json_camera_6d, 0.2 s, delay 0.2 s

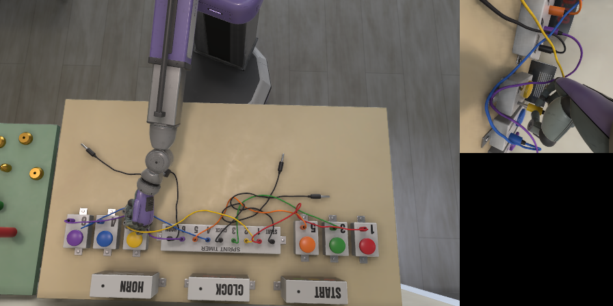R -307 208 1024, -81 44 38, 39 90 -22, 0, tips 17 36 106, 19 57 104, 7 32 69, -8 29 64, -17 31 56. Base. Camera 1120, 0 -23 -97
{"arm": {"position": [-0.307, 0.208, 1.024], "rotation": [0.434, 0.034, 0.900, 0.387, 0.895, -0.220], "gripper": 0.000, "thumb": [0.017, 0.036, 0.106], "index": [0.019, 0.057, 0.104], "middle": [0.007, 0.032, 0.069], "ring": [-0.008, 0.029, 0.064], "little": [-0.017, 0.031, 0.056]}, "base": [0.000, 0.000, 0.000]}

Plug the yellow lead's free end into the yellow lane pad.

{"arm": {"position": [-0.308, 0.211, 1.039], "rotation": [0.434, 0.034, 0.900, 0.387, 0.895, -0.220], "gripper": 0.000, "thumb": [0.020, 0.053, 0.093], "index": [0.022, 0.040, 0.092], "middle": [0.007, 0.032, 0.070], "ring": [-0.009, 0.029, 0.062], "little": [-0.017, 0.031, 0.057]}, "base": [0.000, 0.000, 0.000]}
